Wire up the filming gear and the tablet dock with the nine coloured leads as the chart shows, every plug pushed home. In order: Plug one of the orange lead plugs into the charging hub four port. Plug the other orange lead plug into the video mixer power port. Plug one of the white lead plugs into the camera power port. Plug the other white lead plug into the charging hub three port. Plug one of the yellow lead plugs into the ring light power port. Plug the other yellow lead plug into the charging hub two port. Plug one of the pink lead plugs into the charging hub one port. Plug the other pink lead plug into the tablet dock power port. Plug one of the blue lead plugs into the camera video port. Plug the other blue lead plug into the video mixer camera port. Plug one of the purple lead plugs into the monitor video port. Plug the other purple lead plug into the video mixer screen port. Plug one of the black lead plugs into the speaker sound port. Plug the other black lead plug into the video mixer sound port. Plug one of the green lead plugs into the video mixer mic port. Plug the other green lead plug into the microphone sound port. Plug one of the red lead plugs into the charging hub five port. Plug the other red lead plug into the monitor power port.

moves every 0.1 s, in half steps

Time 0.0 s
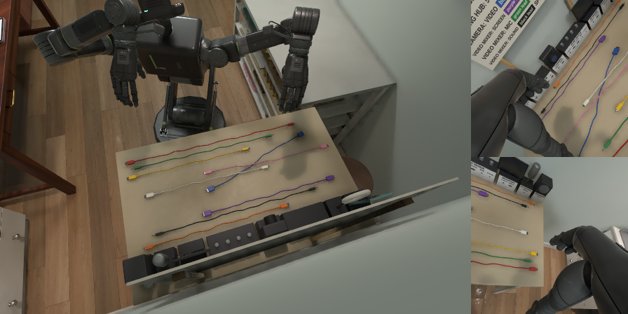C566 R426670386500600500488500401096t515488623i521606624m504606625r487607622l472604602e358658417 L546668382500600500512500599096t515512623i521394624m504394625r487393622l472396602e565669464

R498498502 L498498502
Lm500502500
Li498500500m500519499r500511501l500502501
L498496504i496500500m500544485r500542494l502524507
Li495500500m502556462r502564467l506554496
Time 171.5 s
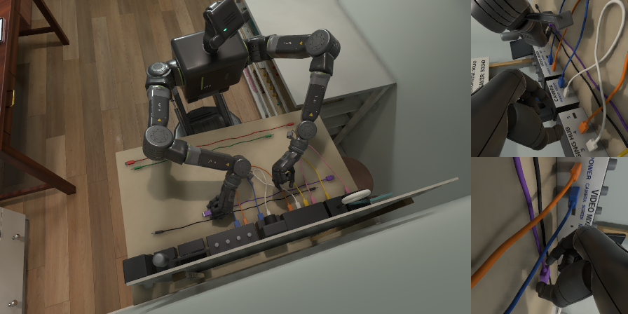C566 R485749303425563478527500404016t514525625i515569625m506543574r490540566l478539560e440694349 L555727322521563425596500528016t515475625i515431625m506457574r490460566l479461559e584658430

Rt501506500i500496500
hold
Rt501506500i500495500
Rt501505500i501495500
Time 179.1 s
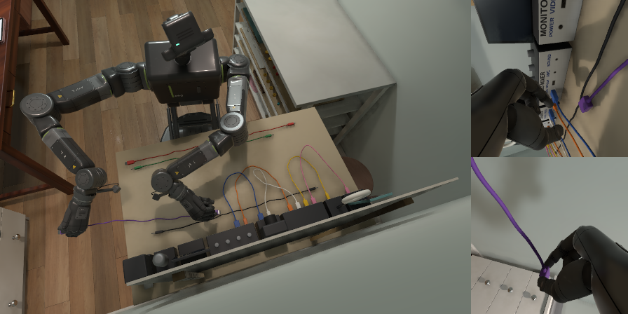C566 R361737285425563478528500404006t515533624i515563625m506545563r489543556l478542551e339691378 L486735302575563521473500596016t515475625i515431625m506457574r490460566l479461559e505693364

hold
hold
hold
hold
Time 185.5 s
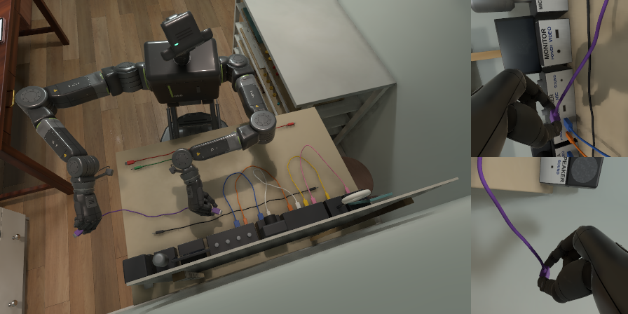C566 R377730285447563442574500433006t515533624i515563625m506545563r489543556l478542551e332692386 L487731300573563473535500594007t515469624i516439626m507455563r490457556l478458551e532694366

R572474503500460500500t503520493i503481494 L514470503500534500500e557480520
R578478503500460500500t503522492i504478492 L516476503500534500500
R588484504500462500500t502520493i503480493r500501499 L516480501500534500500
R596488502500460498500t503522492i504478492 L516490503500534500500
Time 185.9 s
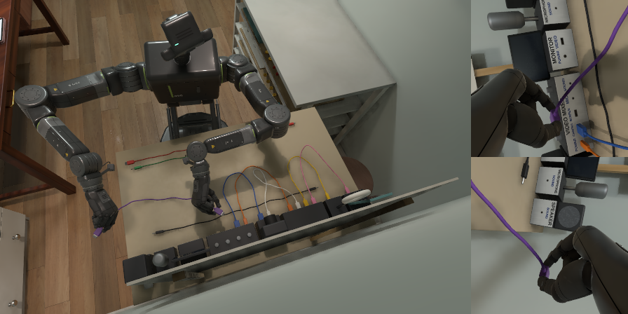C566 R395727285466562430590500456005t515533624i516562626m506545563r490543556l478542551e335688384 L489727300564562455557500582007t515469624i516439626m507455563r490457556l478458551e544690371

R602494500500460498500t502520493i502480493 L518494503500536500500
R604496500500460500500t502517494i501483494 L520498503500536500500
R606498502500460500500t502515495i500485495e542478456 L520498503500534502500t502486496i502514495
R606498502500460500500t503513496i502487496e546476456 L518500505500534502500
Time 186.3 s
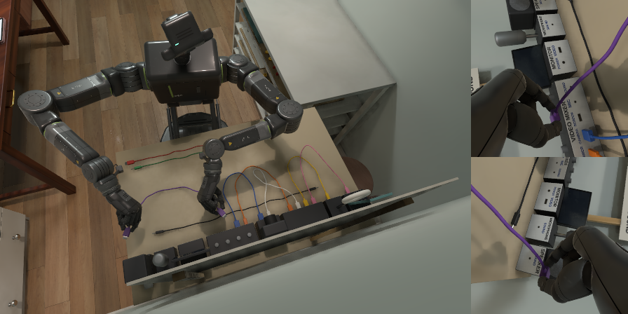C566 R418726284488563423599500484006t514533624i515562626m506545563r490543556l478542550e342685376 L492726299550562440576500565007t515469624i516440626m507455563r490457556l478458551e556692377

R602500502500462500500e550482454 L518500503498532500500t502488497i502513496
R598508502500466500500t502512496i502488496e550496456 L518508501500530500500
R592512504498468500500 L516514499500528500500
R586518507498472500500 L516518499500524500500t501486496i501514495
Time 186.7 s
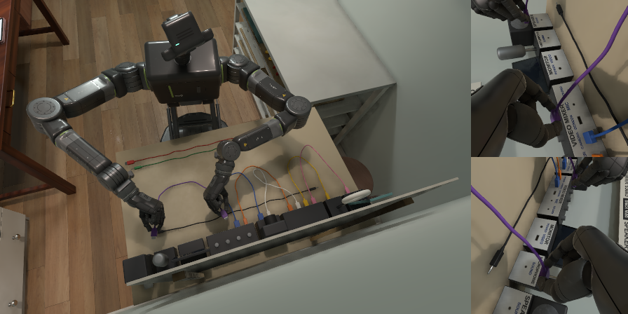C566 R439729284507562422600501509006t516533624i515562625m506545563r490543556l478542550e352683367 L495729299536562431588500547007t515469624i516440626m507455563r490457556l478458551e565694384

R580526511500474498500 L514526499500522500500t501487497i501513496
R574528511500478498500 L514530495500520500500
R566532509500480500500 L514534495500518500500
R556534504500484500500e537532471 L512534494500514500500e510510508
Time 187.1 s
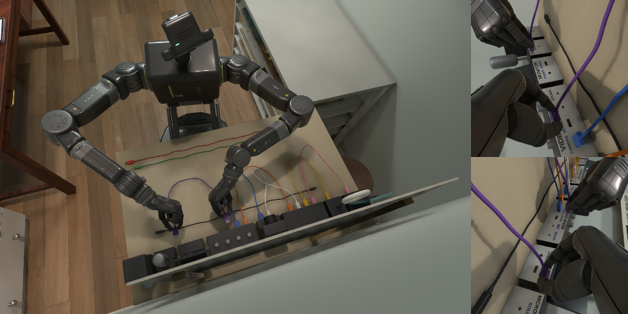C566 R455735286519563424597500524006t516533624i515562625m506545563r490543556l478542550e360690360 L498736297527562426594500534007t515469625i515439626m507455563r490457556l478458551e569697387

R540534500500488500500 L508534494500510500500e504510502
R524530497500492500500 L506528490e500512498
R512522494 L504524490500502502500
R506514492 L502516492
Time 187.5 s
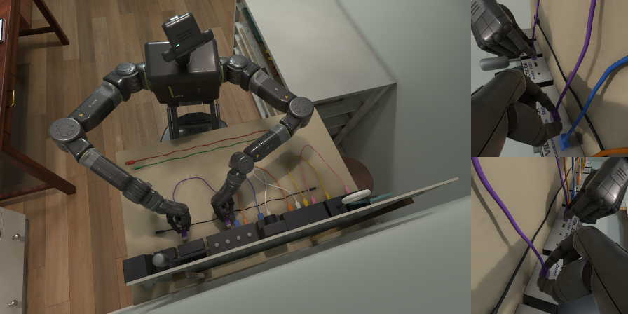C566 R460742284523563426596500529006t516533624i515562625m506545563r490543556l478542550e365695357 L499742295523562425595501531007t515469625i515439626m507455563r490457556l478458551e570700387

R502508494498500500500 L502508494
R500502498 L500502496
R500498500
hold
Rt500512496
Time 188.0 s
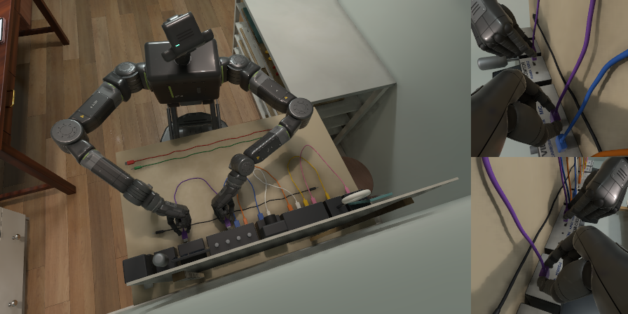C566 R460743283523562425596500529006t516533624i515562625m506545563r490543556l478542550e365697356 L499743294523562425595501531007t515469625i515439626m507455563r490457556l478458551e569701387

hold
hold
hold
hold
R498496504
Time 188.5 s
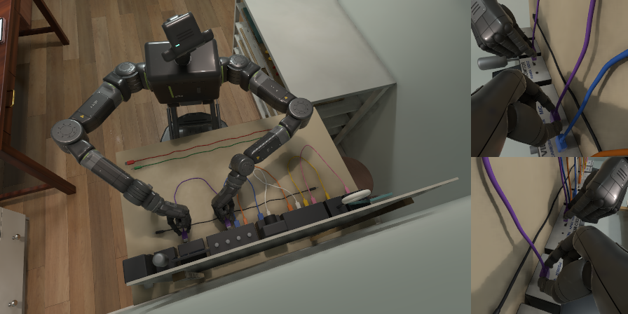C566 R460743283523562425596500529006t515532624i515562625m506545563r490543556l478542550e365697356 L499743294523562425595501531007t515469625i515439626m507455563r490457556l478458551e569701387

hold
R498498502 L498496502
hold
hold
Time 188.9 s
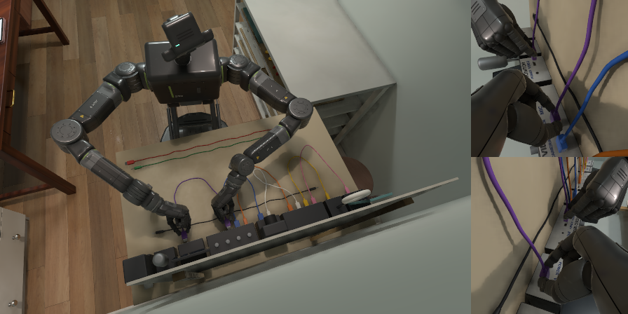C566 R460743283523562425596500529006t515532624i515562625m506545563r490543556l478542550e365697356 L499743294523562425595501531007t515469625i515439626m507455563r490457556l478458551e569701387

L500498502
L500498502500502498500
R502496500502502498500 L502498502500504498500
R502498496 L502498500502506500500
R504498492502502498500 L504500496502506500500
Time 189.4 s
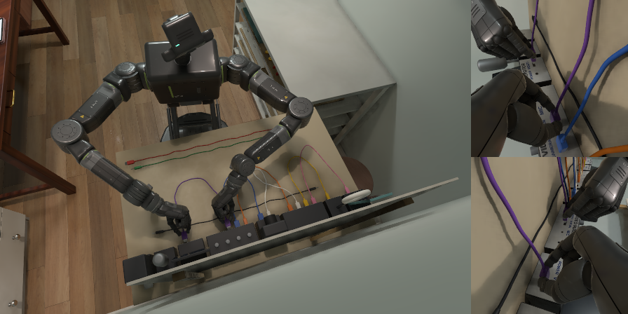C566 R460742283522563426596499528006t515532624i515562625m506545563r490543556l478542550e366697356 L499743294522563425596500528007t515469625i515439626m507455563r490457556l478458551e569699387

R504498492 L504498494502504500500
R504498492500500498500 L502496494
R502498494 L504496494500502500500
R500498494500498500500 L504498494
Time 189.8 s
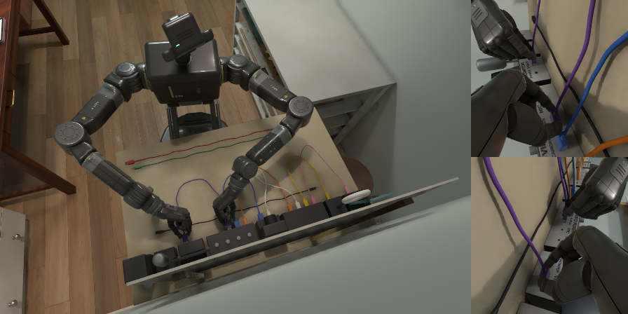C566 R461743281523563426596498528006t515532624i515562625m506545563r490543556l478542550e367699355 L500743292520563425597500526007t516469625i515439626m507455563r490457556l478458551e569698387

R500496494t501514496i502487496 L504498494t500486496i502515495
R500498494t501516495i502485495 Lt500484495i503517494
Rt502519494i503482493 L504500494500500500500t500481494i503520493
Rt502521493i504480492 L504500496t501479492i504522491
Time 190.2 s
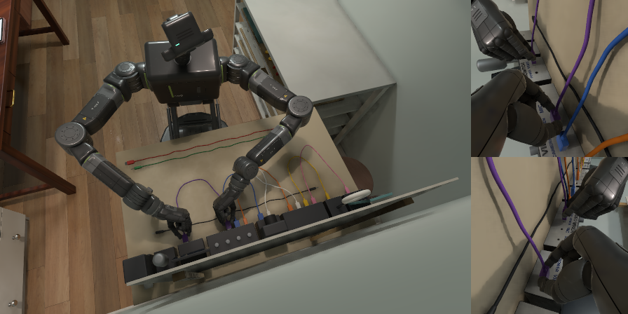C566 R461742280523564426596498529006t515533624i515562625m506545563r490543556l478542550e367700355 L500743291519563425597500525006t516469624i515439626m507455563r490457556l478458551e569698387

Rt502523492i504478491 Lt501477491i505524490
Rt502526490i504476490 Lt501475490i505527488
L504498498
R500498494498500500500t502529488i504473488 L506498496t502472488i506529486
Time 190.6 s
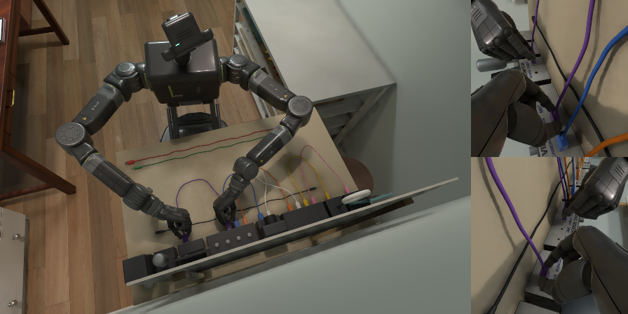C566 R461742280523564426596498529005t515533624i516562625m506545563r490543556l478542550e367700355 L500743291519563425597500525006t516468624i516440626m507455563r490457556l478458551e569698387

R502498490498502500500t503529488i505472488 L506498492i506530485
R502500488498504500500 L508498490
R504500488498504500500 L508498488t501472488
R503500486498506500500 L510500488
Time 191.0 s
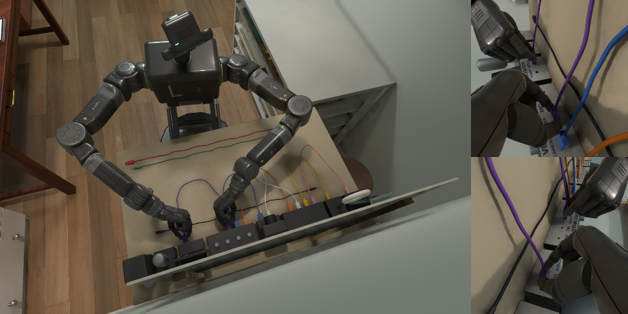C566 R461743279523563426596498528005t516533624i515562625m506545563r490543556l478542550e368700354 L500743291519563425597500525005t516468624i515440626m507455563r490457556l478458551e568697386

R503498486496506498500 L510502488498496498500
R501500484 L510502488498498498500
R499500484494498500500 L512502488496502498500
R497500482496494500500 L514502489496504500500
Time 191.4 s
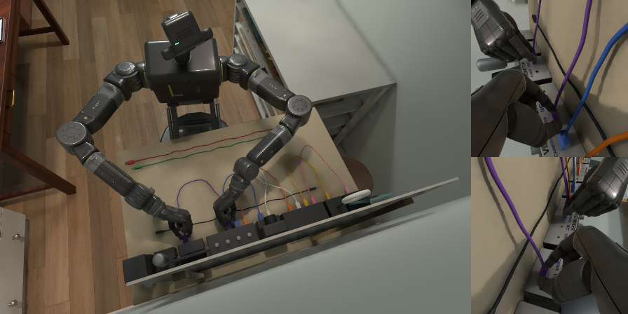C566 R461742279522561424596498527005t516534624i515562625m506545563r490543556l478542550e369700354 L500742291519562424597500524005t516467624i515439626m507455563r490457556l478458551e568697386

R497500484500494500500 L516504489500506500500
R499498486502496500500 L517502487504504500500
R501498486504502502500 L515498487506498500500t500474489i506532485
R503496484504508502500 L510500488504492500500
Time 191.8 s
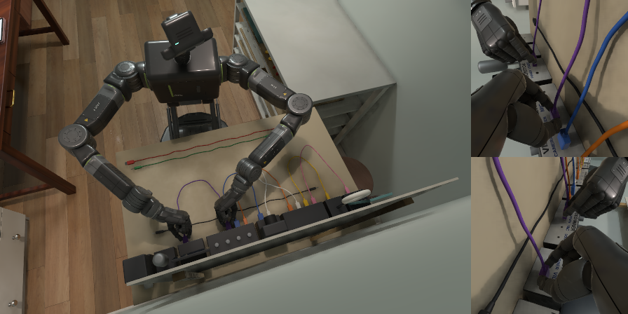C566 R461742278524563426595498530005t516534624i515562625m506545563r490543556l478542550e369703354 L501742290516564425598500521005t517466623i515438626m507455563r490457556l478458551e568695386

R505498484500512500500 L509502486500488500500
L508504488498490498500
R503500484494502498500 L510504488496498498500
hold
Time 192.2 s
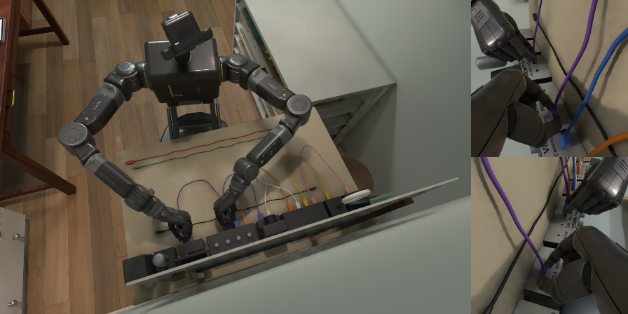C566 R461742278521563425597498526005t517533624i515562625m506545563r490543556l478542550e370701354 L500742290519564426597500525005t517467623i516438626m507455563r490457556l478458551e568696386

R501500484496500500500
hold
hold
L506502494500500500500t499480493i503525490
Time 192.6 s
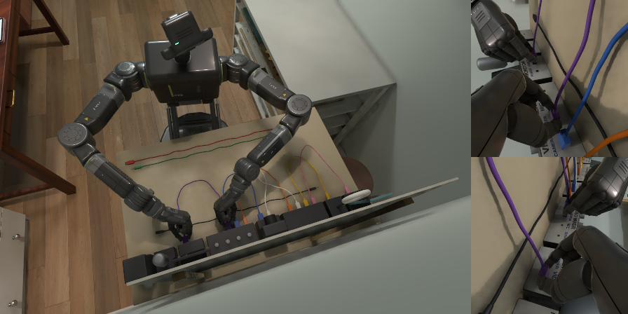C566 R461742278522563425596498527005t517533624i515562625m506545563r490543556l478542550e370701354 L501742290519564425597500525005t517467623i516438626m507455563r490457556l478458551e568696386

L508502492498500498500t500493498i501509497
L506502494t500501500i498500500
L502502500t497501500i491498500
L502500500502500500500t498502500i497499500
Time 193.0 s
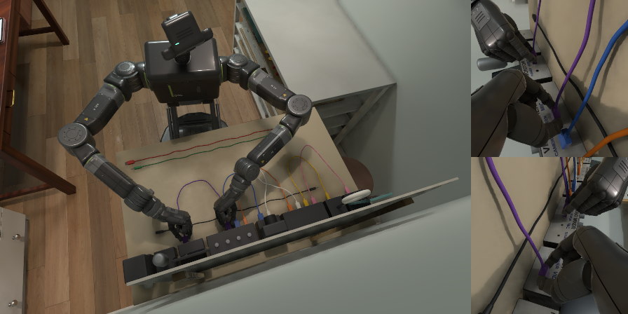C566 R461742278522563425596498527005t517533624i515562625m506545563r490543556l478542550e370701354 L501742290519563425597500525007t518467623i518436627m507455563r490457556l478458551e568697386

L500500500t499503500i499499499
L500502504500498500500t499504500i499498499
L498504508t499504500
L498506512500498500500t499504500
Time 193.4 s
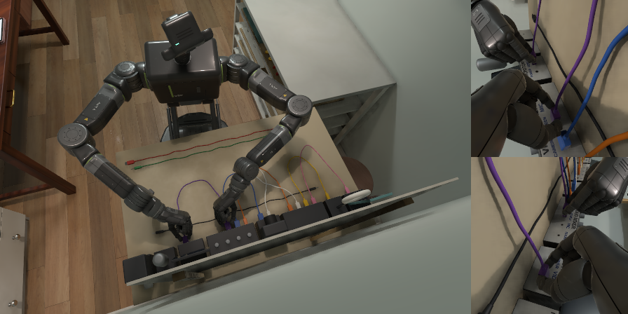C566 R461742278522563425596498527005t518533624i515562625m506545563r490543556l478542550e370701354 L500742291520563425597500525009t517469623i516434626m507455563r490457556l478458551e568697386

L497506514498498500500t500504500
L498504512498496500500t500504500
L500502508
Lt500499501m500501505r500501502l501502502
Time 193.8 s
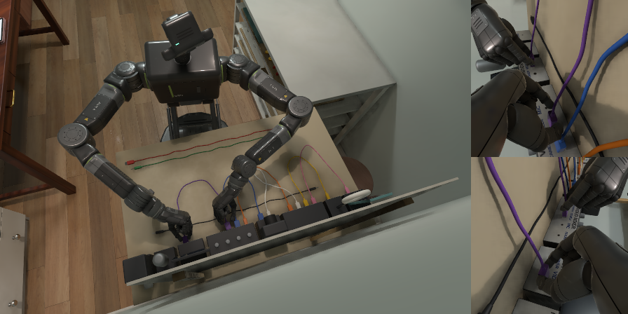C566 R461742277522563425596498527005t518533624i515562625m506545563r490543556l478542550e370701354 L500744293521563425596500527014t516473623i516433626m507455563r490457556l478458551e569699387

L500500502t499498501i499501500m500500506r500502507l500501503
L500500500m500500506r500502506l501502506
Lm500500503r500501503
Lm500500502r500500502l500500503
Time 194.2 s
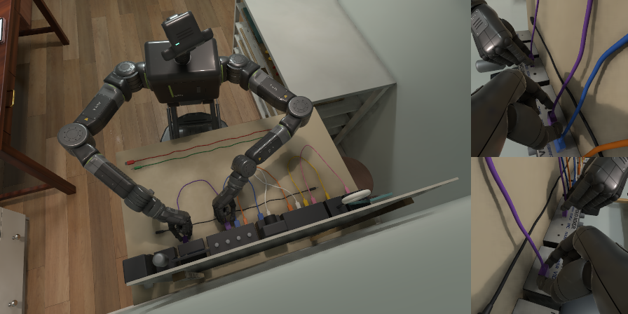C566 R461742277522563425596498527005t518533624i515562625m506545563r490543556l478542550e370701354 L500744293521563425596500527012t515472624i515434626m507455569r490459562l479460556e569699387

Lm500500502r500500502l500500502
L500500500l500500502
Lm500500502r500500502l501501502
Lm500500502r500500502
L502500500
Lm499500502
hold
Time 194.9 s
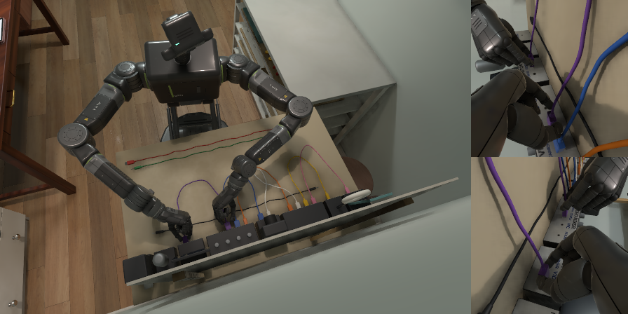C566 R461742277522563425596498527005t518533624i515562625m506545563r490543556l478542550e369701354 L500744293521563425596500527012t515472624i515434626m506456573r490460566l479461559e569699387

Lt500496501i501507500m500501501
Lm500501501
Lt500496500i501507499
Lt500494499i500501499
